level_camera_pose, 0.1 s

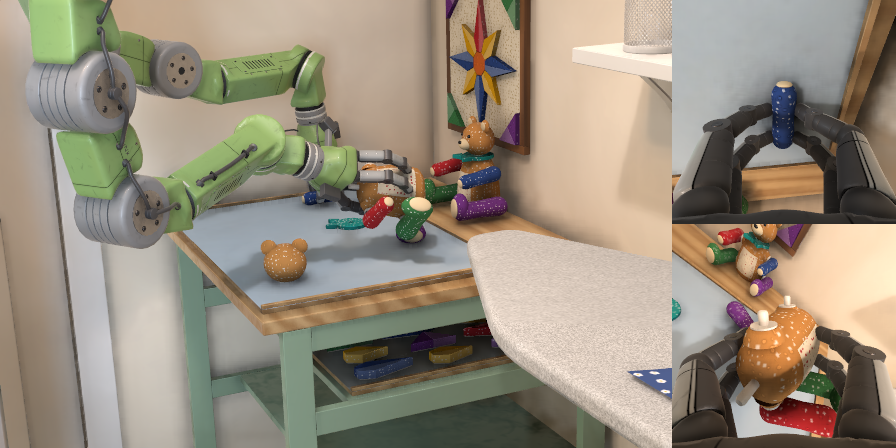R 67 456 1788, 80 42 44, 61 -53 -60, 65, tips 20 -40 146, 18 41 147, -18 43 146, -18 -41 146. L -45 547 2139, 13 98 12, -30 -8 95, 21, tips 19 17 146, 18 -19 146, -18 -18 146, -18 17 146. Base. Camera 577, -1 28 96, 100 4 0
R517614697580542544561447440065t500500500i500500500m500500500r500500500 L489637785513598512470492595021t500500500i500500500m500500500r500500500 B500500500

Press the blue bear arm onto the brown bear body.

R517614697580542544560447440050t499534491i499448480m499450481r499550482 L489637785513598512470492595005t500468481i500544472m500543472r500457471
